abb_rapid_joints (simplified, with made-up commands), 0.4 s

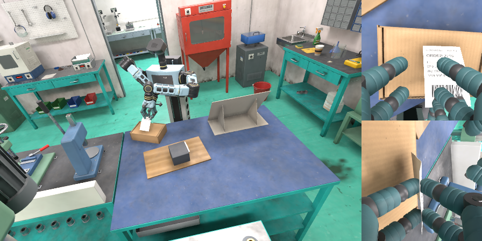R joints 138 -3 -127 126 -124 69 -41, 463 7 152, 87 2 -50, 50 1 87, 0, tips 19 -7 129, 19 5 128, -19 6 129, -19 -6 128. L joints 95 28 -76 92 -93 94 -21, 519 60 198, 20 -13 -97, 7 -99 15, 29, tips 18 23 131, 19 -22 131, -19 -22 131, -19 22 131. Torso joints 673. Base. Camera 1442 748 936, -73 -35 -58, -34 93 -13
T_ROB_R: MoveAbsJ [138.1,-3.2,-126.9,126.3,-123.8,69.5,-41.0], v10, fine, tool0;
T_ROB_R: g_MoveTo 0.0;
T_ROB_R: Set_thumb [18.8,-7.3,128.5];
T_ROB_R: Set_index [18.6,4.6,128.2];
T_ROB_R: Set_middle [-18.6,5.9,128.5];
T_ROB_R: Set_ring [-18.6,-5.8,128.4];
T_ROB_L: MoveAbsJ [94.6,28.1,-76.3,92.1,-92.7,93.9,-21.1], v10, fine, tool0;
T_ROB_L: g_MoveTo 28.7;
T_ROB_L: Set_thumb [18.4,22.8,131.0];
T_ROB_L: Set_index [18.6,-22.0,131.2];
T_ROB_L: Set_middle [-18.6,-22.0,131.2];
T_ROB_L: Set_ring [-18.6,21.9,130.6];
Set_torso [673.4];
Set_base [0.0,0.0,0.0];

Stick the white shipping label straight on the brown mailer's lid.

T_ROB_R: MoveAbsJ [138.1,-3.2,-126.8,126.4,-123.8,69.5,-40.9], v10, fine, tool0;
T_ROB_R: Set_thumb [18.8,-1.6,125.9];
T_ROB_R: Set_index [18.6,-4.8,123.7];
T_ROB_R: Set_middle [-18.6,-5.3,123.1];
T_ROB_R: Set_ring [-18.6,6.0,122.4];
T_ROB_L: MoveAbsJ [95.8,9.8,-82.0,70.1,-96.3,95.5,-28.9], v300, fine, tool0;
T_ROB_L: Set_thumb [18.4,23.0,131.3];
T_ROB_L: Set_index [18.6,-22.4,131.3];
T_ROB_L: Set_middle [-18.6,-22.4,131.3];
Set_base [0.1,0.0,0.0];
